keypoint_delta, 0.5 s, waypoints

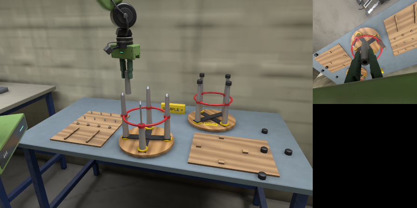R -125 234 867, -1 100 1, -87 -1 49, 20. Base. Camera 584, -1 37 93, 100 2 0

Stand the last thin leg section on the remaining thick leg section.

R499500501484500509518500489 B542486480
